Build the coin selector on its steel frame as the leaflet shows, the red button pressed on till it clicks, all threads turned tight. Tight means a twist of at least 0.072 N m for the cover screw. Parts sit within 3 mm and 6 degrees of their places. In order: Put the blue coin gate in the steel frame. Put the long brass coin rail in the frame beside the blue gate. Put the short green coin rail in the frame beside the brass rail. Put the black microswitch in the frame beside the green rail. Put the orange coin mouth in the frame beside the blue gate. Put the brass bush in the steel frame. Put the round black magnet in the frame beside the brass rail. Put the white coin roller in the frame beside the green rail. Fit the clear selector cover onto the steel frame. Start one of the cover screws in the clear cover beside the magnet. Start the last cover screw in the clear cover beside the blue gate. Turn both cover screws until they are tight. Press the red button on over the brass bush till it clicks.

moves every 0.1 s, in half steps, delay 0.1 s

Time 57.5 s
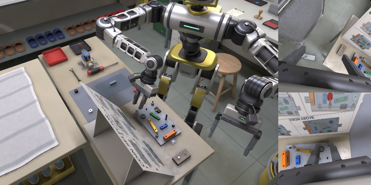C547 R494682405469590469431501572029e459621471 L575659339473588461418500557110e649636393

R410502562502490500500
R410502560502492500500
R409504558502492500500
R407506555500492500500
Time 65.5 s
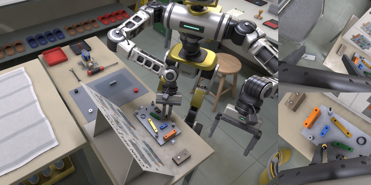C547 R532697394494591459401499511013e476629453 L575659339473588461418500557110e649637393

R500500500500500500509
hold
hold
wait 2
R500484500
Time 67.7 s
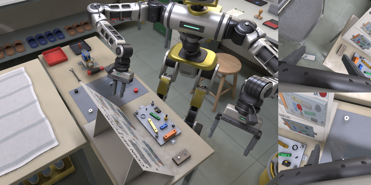C547 R473682419482591462410500543029e448620499 L575659339473588461418500557110e649636393

R400502542500516502500e495496572
R398504540500516500500
R400504540500516500500
R402506541500516500500
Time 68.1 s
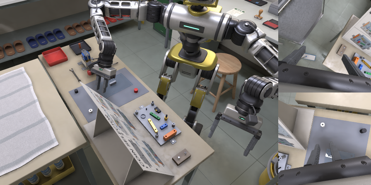C547 R451683428477591464416500554029e446620515 L575659339473588461418500557110e649637393

R402508541500516500500
R400510542500516500500
R402512539498516502500
R411518537498516502500
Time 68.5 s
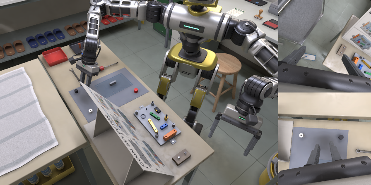C547 R429685436474591467423500563029e447622525 L575659339473588461418500557110e649637393

R425524533500514500500
R455528519500508500500
R485526507e497500494
R500516500e499498494
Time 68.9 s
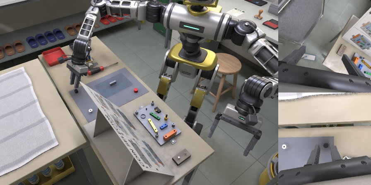C547 R416691442471591469428500569029e448624527 L575659339473588461418500557110e649637393

Re497498496
hold
hold
hold
hold
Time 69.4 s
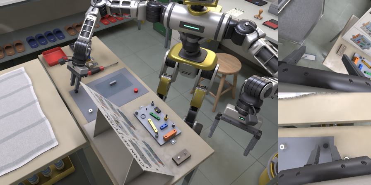C547 R416691442471590469428500569029e448623527 L575659339473588461418500557110e649637393

R500510500500502500500
R500522502
R500528502
R500528502
R500522500
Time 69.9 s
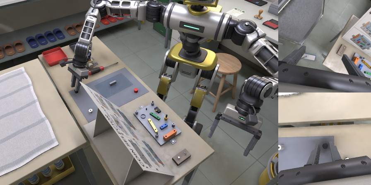C547 R416695442470590469428500570029e448624526 L575659339473588461418500557110e649637393

R502516500
R500510500
R500506500
hold
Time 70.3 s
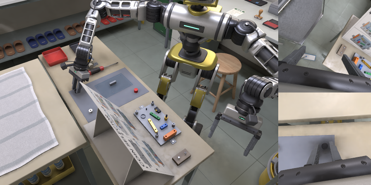C547 R416699442470590469428500570029e447625525 L575659339473588461418500557110e649637393

hold
R500500500500500500471
hold
hold
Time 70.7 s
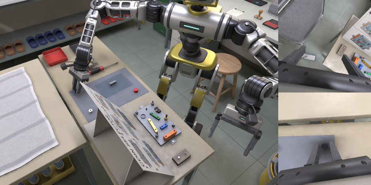C547 R417699442470590469428500570018e447625525 L575659339473588461418500557110e649637393

hold
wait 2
R500482500
R502464500
R519450494500496500500
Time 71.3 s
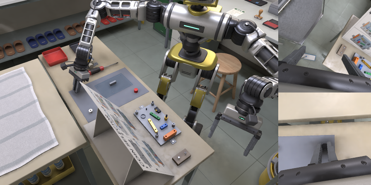C547 R416698442470590469428500570016e447625526 L575659339473588461418500557110e649637393

R542448486500492500500
R567454477500490500500
R588466469500488500500
R596474461500488500500e497490472
